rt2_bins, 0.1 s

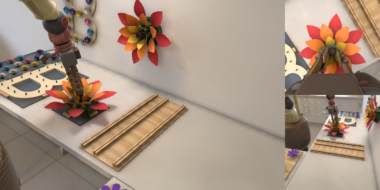R 523 128 95, 23 -5 -97, -30 -96 -2, 31. Base. Camera 53 -737 647, 59 62 -51, 74 -66 6

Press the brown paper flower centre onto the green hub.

0 128 128 126 128 128 128 207 128 128 128
